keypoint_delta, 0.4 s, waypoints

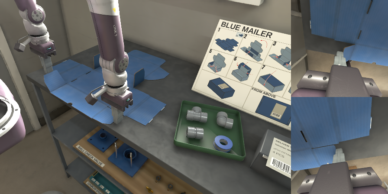R -76 493 502, 0 100 -1, 81 -1 -59, 0. L -383 440 723, -1 100 0, 82 1 -58, 0. Base. Camera 505, 2 62 79, 100 -4 0

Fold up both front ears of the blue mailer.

R500502501499500501499500501 L530499479501499498501499498 B500500500
